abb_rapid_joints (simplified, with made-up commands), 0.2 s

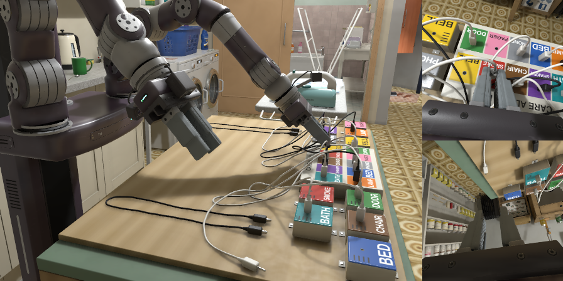R joints 23 5 22 109 -83 -7 76, 522 -350 196, 69 -15 -71, 21 98 0, 26. L joints -13 43 18 72 -76 11 -93, 692 89 88, 71 3 -71, 5 -100 0, 12. Torso joints 680. Base. Camera 701 -860 390, -30 90 -32, 95 32 0
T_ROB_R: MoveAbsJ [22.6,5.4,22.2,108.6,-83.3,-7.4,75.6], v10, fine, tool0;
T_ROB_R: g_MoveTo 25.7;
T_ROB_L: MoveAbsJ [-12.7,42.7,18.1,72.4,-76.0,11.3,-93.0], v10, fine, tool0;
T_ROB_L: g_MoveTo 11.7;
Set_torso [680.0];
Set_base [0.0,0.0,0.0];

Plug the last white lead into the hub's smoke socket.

T_ROB_L: MoveAbsJ [-12.7,42.7,19.1,71.8,-76.8,11.2,-92.3], v30, fine, tool0;
T_ROB_L: g_MoveTo 0.0;
Set_base [0.1,0.0,0.0];
